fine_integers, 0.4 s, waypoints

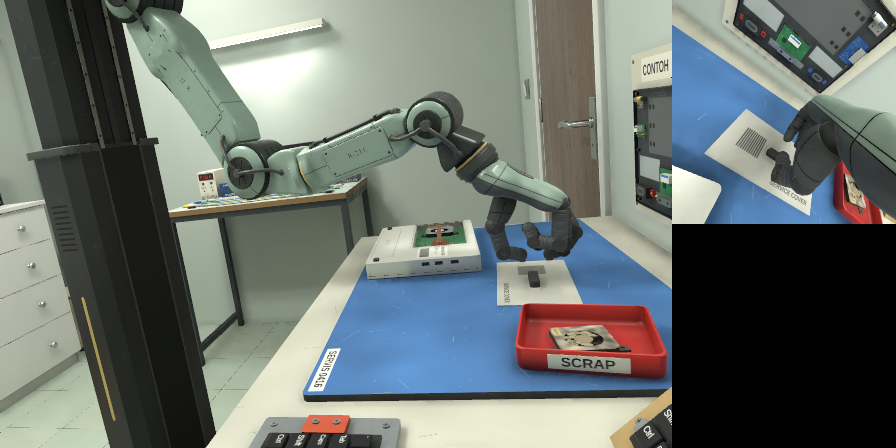R 735 -70 38, 0 0 -100, 100 6 0, 10, tips 22 36 128, 23 77 131, 7 53 89, -13 48 80. Base. Camera 723 -813 273, -36 91 -19, 93 34 -14
73524,-6979,3759,-21591,-22815,-57,968,2180,3590,12825,2339,7679,13053,747,5256,8941,-1342,4824,7979,0,0,0

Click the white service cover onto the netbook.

73449,-7165,1514,-22768,-21624,-60,967,2185,3608,12851,2318,7638,13052,786,5229,8921,-1346,4832,7947,12,0,3
